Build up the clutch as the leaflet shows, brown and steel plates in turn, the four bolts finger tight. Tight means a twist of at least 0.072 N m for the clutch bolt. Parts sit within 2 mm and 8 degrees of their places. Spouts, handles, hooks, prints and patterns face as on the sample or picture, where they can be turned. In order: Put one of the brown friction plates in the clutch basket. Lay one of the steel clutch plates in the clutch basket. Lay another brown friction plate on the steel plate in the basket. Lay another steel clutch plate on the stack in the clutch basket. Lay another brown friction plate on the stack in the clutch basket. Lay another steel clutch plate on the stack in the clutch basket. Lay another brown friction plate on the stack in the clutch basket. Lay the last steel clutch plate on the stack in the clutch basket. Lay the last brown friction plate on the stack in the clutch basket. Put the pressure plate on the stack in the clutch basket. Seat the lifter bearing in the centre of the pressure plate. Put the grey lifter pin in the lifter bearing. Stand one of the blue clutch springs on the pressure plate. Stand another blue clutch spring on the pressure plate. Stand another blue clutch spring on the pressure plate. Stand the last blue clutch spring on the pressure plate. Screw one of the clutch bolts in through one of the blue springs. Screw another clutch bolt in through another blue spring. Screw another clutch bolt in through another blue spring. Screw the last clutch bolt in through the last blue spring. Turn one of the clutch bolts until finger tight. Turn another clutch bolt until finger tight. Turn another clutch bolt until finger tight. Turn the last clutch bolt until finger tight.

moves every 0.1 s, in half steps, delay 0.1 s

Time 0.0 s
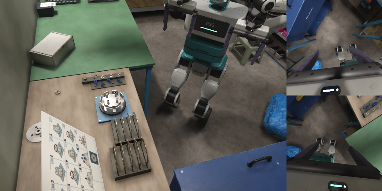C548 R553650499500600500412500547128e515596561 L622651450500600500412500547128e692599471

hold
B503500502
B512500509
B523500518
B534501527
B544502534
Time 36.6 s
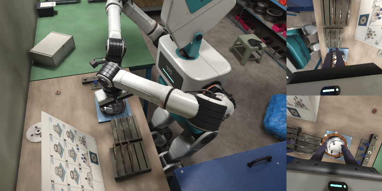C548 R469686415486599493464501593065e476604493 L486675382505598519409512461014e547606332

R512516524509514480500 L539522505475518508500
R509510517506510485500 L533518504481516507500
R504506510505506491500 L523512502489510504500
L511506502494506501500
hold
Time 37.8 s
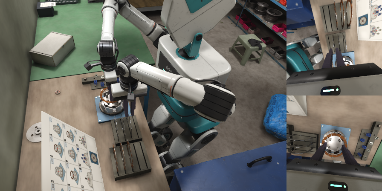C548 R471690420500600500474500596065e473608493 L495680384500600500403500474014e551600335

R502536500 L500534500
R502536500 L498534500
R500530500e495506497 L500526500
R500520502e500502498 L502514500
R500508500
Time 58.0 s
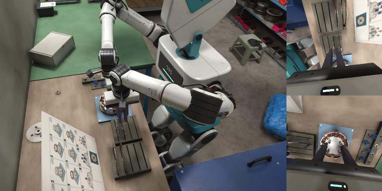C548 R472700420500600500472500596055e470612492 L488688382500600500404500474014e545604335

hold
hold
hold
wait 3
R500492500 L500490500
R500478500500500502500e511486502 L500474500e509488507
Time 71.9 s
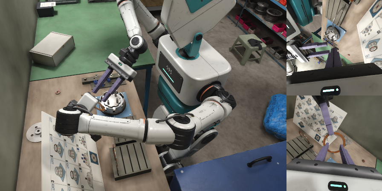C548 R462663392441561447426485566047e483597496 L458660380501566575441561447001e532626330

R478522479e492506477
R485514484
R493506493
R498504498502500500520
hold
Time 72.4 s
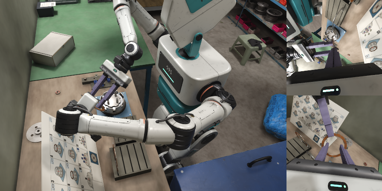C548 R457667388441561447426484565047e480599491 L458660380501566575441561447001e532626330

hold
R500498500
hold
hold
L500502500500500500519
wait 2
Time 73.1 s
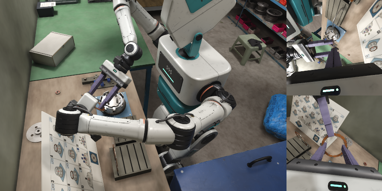C548 R457668388441561448426484565065e480599491 L458660380501566575441561447001e532626330

hold
hold
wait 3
R501504504
R501508508
R503514518501504496500
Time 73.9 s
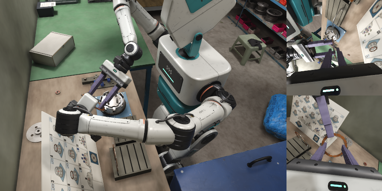C548 R457668388441561448426484565065e480599491 L458660380501566575441561447020e532626330

R505522528504508489500 L502500500498502500500
R510524533507512483500 L508504499492508503500
R514524534510518476500 L512510500485512505500
R516522534511520472500 L518516499479516508500e504474511
R516522534513520469500 L522520498473520509500
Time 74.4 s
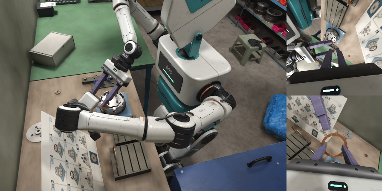C548 R459673395445571456431490571065e480599493 L459661380503570571437556447020e532625331

R516522534513520471500 L524522498471522509500
R516522534511520472500 L526522500471522509500
R516522532511520472500 L526520500471522511500
R516522534513520471500 L526520500471520511500
R516522534513520471500e491508497 L528522499473520509500
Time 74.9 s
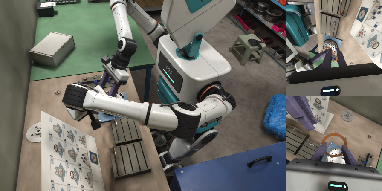C548 R464679405461588475444499583065e478602493 L466667379508587548422535449020e535617333

R516524534511520472500 L526524500473522509494
R516524534512520474500 L527524502471522511500
R514522534512520474500 L529524501471522511500
R516520532511520472500 L530524499473522509500
R515520530512520474500 L529526501473520509500
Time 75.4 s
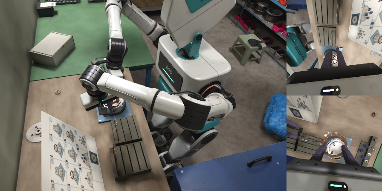C548 R469686414483598491461501592065e474605493 L474674379505598522409514460014e539609335

R510516525509516480500 L525522502477518508500
R509510517506510485500 L520518501481514507500
R504506510505506491500 L514512500487510504500
R501504504 L508506501
L504502499498502500500
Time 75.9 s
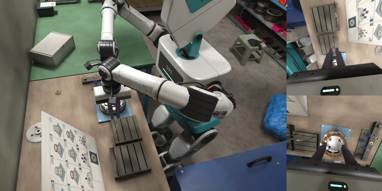C548 R471689420500600500474500597065e471610494 L480679379500600501404500473014e543604338

L500500500
hold
hold
R500504500 L500506500e501496504
R502512500500498500500 L500512500
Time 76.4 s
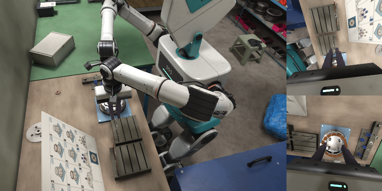C548 R471690420500600500474500597065e471610494 L481680380500600500403500474014e543604338

R502526500e497504496 L500524500
R502536500500498500500e495506495 L500534500
R500534500e493510495 L500534500
R500530500e493510495 L500526500
R500520500 L502514500
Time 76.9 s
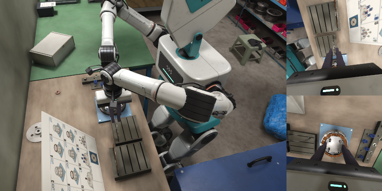C548 R472697420500600500472500596065e470611493 L480686380500600500404500474014e541605338

R500508500 L500504500
R500502500
hold
hold
R500500500500500500490 L500500500500500500486
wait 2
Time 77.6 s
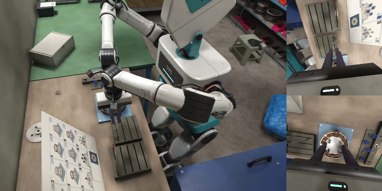C548 R472700420500600500472500596065e469612492 L481688380500600500403500474014e541606337

hold
hold
hold
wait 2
R500490500 L500490500
R500476500 L500474500
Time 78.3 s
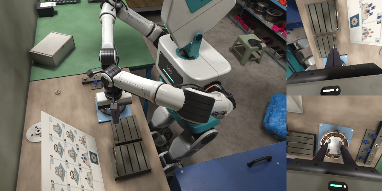C548 R472700420500600500472500596055e469612492 L481688380500600500403500474001e541606337

R498450498497498505500 L500444500
R494428499494494511500 L500418500
R489414498491490518500e531462527 L500402500
R485408496488488522494e536462532 L498400500504498497500
R483408495486488525500e532468535 L488412500511492494500
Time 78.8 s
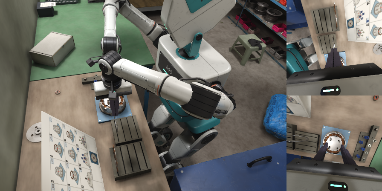C548 R470684419492600495468502595055e474606497 L480671379500600500404500474001e544601339

R483416493486488527500e530474531 L473430498517486493500
R485434484486488527500e524480522 L461458495523482492500
R489454473486486525500e518484513 L452482494527480491500
R490474467486486525500 L448498493527478489500
R492490463486488527500 L448506493527478489500
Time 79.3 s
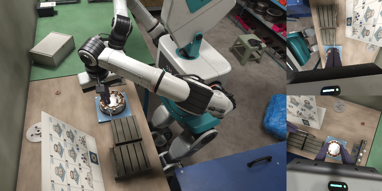C548 R466664416470593479456505590049e481600505 L472654379505598519408512462001e538604342

R493498461486488527500 L450508494527478491500
R493500461486486525500 L454508494527478491500
R493500461486486525500 L465508498527478491500
R493500461486488525500 L478508502527478491500
R493498461484488525500 L488508502529478491500
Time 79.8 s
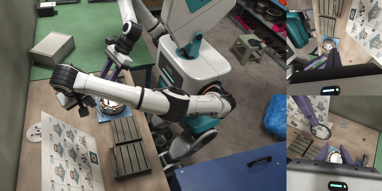C548 R464662405451579463444504583049e483598503 L460656377508589545420533450001e527616344

R494498463484486525500e506494489 L495510505529478491500
R496500464488488522500 L497512509527480491500
R500500467491492516500 L499510506527480491500
R502500475495494509500 L499508506523482492500
R500500486 L499506504519484493500
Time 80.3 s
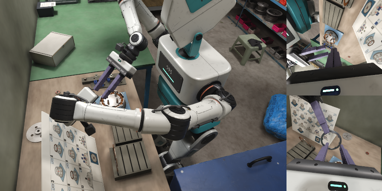C548 R463662395441562448435501576049e484596498 L458659379504573568435554447001e529624334

L499502504
L500502502504498499500
R500500502 L500500502
hold
hold
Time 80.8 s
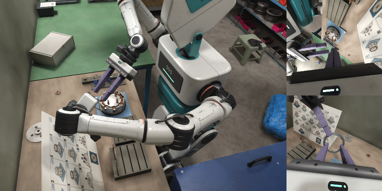C548 R463662393441561447434500575049e484596497 L458660380501566575441561447001e532627330

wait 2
R497504496
R492508491
R483518483
R478524477
R480522479
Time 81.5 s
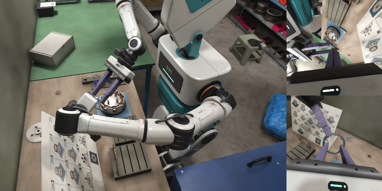C548 R460665390441561448434500575049e482597494 L458660380501566575441561447001e531626330

R485514484
R493508493
R498502498500500502514
R500500500
hold
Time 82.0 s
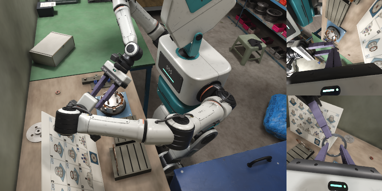C548 R458668388440561448434499575049e480599490 L458660380501566575441561447001e531626330

hold
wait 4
L500500500500500500519
hold
hold
hold
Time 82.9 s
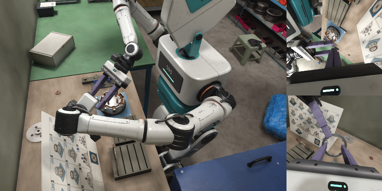C548 R458668388440561448434499575060e480599490 L458660380501566575441561447001e531627330

hold
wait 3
R501502504
R501508508500500498500
R503516518501502494500
R507522529506506489500 L501502496498500500500e502492502
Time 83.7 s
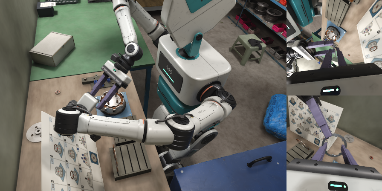C548 R458669388441561448434500575060e480599491 L458660380501566575441561447020e531627330

R510524535511510482500 L508506486492506503500
R514524536514512475500 L514508475485512507500
R516524536515514471500e503498506 L520514464479516508500
R517524538515516471500 L525518457475520508500
R517524538517516471500 L529520454471522509500
